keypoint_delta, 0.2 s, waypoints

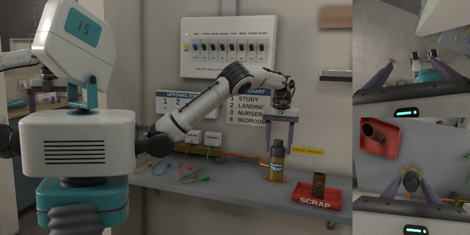R 402 376 1210, 0 100 0, -92 0 38, 67. L -475 276 1222, 0 100 0, 100 0 8, 128. Base. Camera 501, 0 20 98, 100 -1 0

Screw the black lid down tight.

R500500500504500516495500485 B500500500
